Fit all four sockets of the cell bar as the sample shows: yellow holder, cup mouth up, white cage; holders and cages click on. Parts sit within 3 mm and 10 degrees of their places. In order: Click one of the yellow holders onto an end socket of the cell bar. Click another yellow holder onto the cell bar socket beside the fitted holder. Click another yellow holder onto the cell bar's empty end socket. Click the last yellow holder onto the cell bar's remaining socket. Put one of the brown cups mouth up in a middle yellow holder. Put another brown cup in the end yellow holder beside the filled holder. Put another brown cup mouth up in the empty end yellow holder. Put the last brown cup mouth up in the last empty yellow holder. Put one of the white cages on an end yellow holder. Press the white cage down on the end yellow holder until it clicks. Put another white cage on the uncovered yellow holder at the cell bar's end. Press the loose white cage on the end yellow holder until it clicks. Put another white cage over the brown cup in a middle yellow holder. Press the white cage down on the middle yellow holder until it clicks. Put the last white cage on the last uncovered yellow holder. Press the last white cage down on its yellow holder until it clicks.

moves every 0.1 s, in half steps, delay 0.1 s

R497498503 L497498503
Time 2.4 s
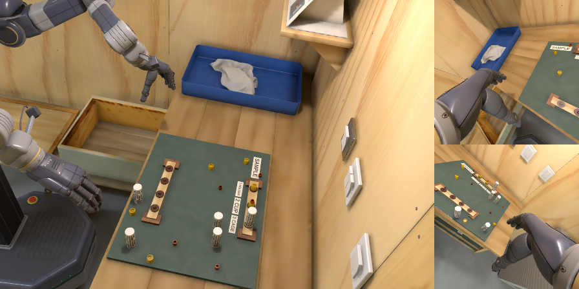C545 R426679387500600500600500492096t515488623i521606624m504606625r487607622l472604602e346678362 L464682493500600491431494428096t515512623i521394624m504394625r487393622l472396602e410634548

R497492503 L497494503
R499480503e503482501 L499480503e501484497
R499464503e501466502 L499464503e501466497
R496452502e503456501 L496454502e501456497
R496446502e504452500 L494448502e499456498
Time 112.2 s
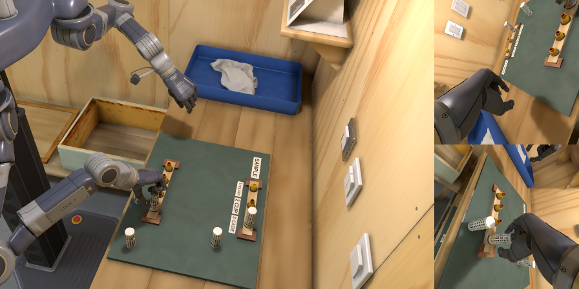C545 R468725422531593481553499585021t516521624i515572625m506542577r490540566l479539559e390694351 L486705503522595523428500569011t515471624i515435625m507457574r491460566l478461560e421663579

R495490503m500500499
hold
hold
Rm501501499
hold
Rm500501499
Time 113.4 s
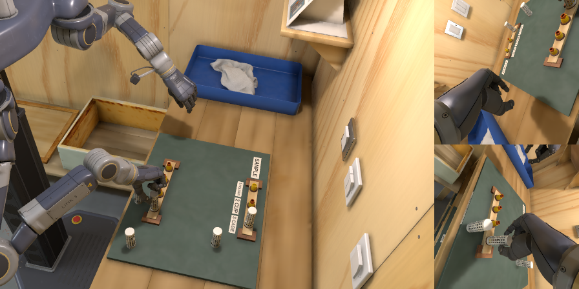C545 R467723422531593481553500585013t516527624i515566626m506544575r490540566l479539559e391694352 L485705503522595523428500569011t515471624i515435625m507457574r491460566l478461560e420663579

Rt499502500i500497500
Rt500505499i501495499m500500499
Rt501510497i501490497m500500497r500500497l500501498
Rt502515496i502486495l501500497
R498496501m500500497r500500497l501501497
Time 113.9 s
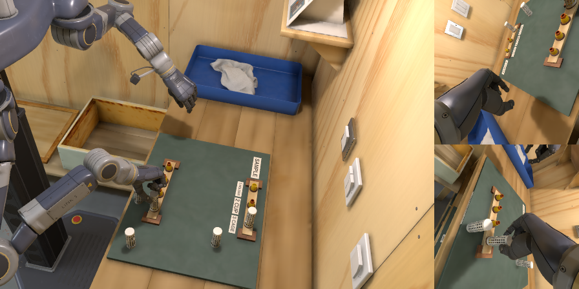C545 R467723423531593481553500585010t515529624i515564626m506544573r490540564l479539558e391694352 L485705503522595523428500569011t515471624i515435625m507457574r491460566l478461560e420663579

R498494501t501515496i502485496m500500497r500500497l501501497
R497492499i502486496m500500497r500500497
Rm500500497r500500497l500500498
R499496498m500500497r500500497l500500498
hold
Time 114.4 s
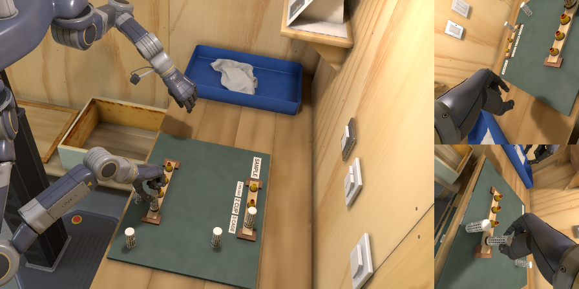C545 R467722423531593481553500585009t516529624i515563626m507544569r490540560l479540554e392694351 L485705503522595523428500569011t515471624i515435625m507457574r491460566l478461560e420663579

Rm500500497r500501497l500501498
hold
Rm500500497l500501498
Rm500500497r499501499
hold
R498494501
R498484501m500501500r500502499l500501500
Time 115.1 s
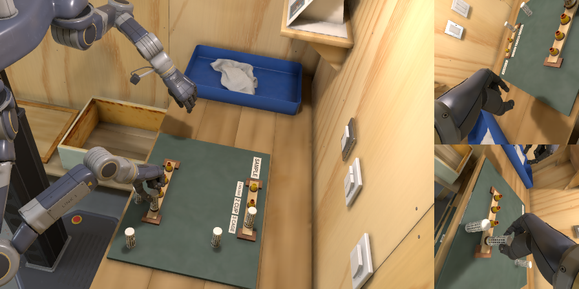C545 R467722422531593481553500585009t516529624i515563626m507544563r490541556l478541551e392693351 L485705503522595523428500569011t515471624i515435625m507457574r491460566l478461560e420663579

R497474499
R497468499
R496466502
R498468505
R501474515
